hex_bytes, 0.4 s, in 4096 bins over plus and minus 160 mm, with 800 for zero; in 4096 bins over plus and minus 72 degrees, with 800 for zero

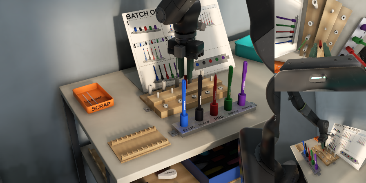R 131 461 964, 0 100 0, 77 0 -64, 20. Camera 550, -3 47 88, 100 7 0

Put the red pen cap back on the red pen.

8038018967F87FC7F5D10
